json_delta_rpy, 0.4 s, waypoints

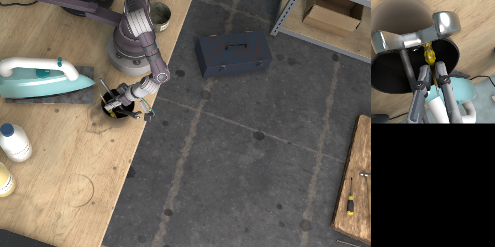R 241 11 87, 11 -53 -84, 96 -15 22, 7. Camera 754 199 1282, -41 3 -91, -28 95 16

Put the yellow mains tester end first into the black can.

{"arm": {"position": {"x": -0.4, "y": -0.4, "z": 7.0}, "grip": 0.18}}
